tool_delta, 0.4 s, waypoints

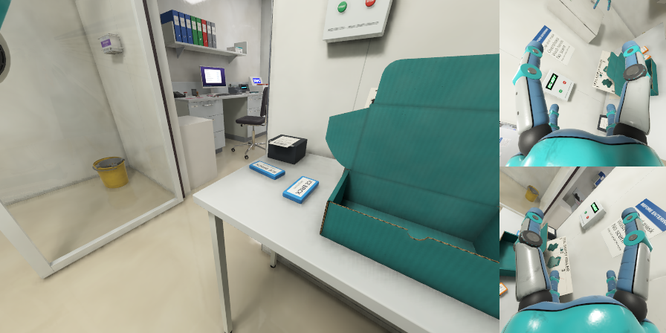R 533 -277 70, -51 7 86, 86 -3 52, 126, tips 0 -73 123, 72 0 123, 0 72 123, -72 0 123. L -95 -292 341, 99 7 -7, -8 11 -99, 126, tips 0 73 123, 73 0 123, 0 -73 123, -73 0 123. Base. Head 20 26. Camera 1080, 0 44 90, 100 0 0

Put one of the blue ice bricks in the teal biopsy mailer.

R501498499500500500500 L500501500500500500500 B501508389
